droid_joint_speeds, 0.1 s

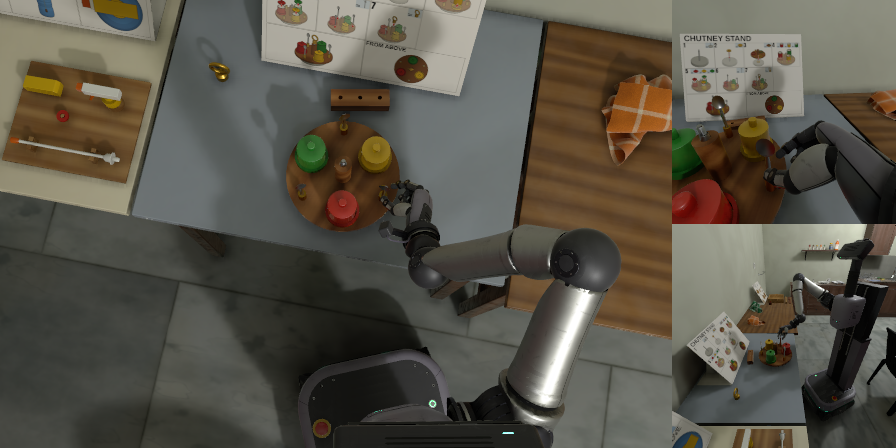R joints 132 28 25 133 25 59 19, 501 -91 112, 54 50 -68, 65 -76 -5, 9, tips 13 24 105, 13 55 106, 5 36 61, -8 34 55. Torso joints 696. Base. Camera 210 71 1411, 19 -4 -98, -21 -98 0

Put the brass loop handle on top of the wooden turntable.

[0.28, 0.18, -0.14, 0.49, -0.07, 0.21, 0.04, 0.88, 0.000, 0.000, 0.000, 0.000, 0.000, 0.000, 0.000, 0.000, 0.000, 0.000, 0.000, 0.000, 0.000, 0.000, 0.000, 0.00]
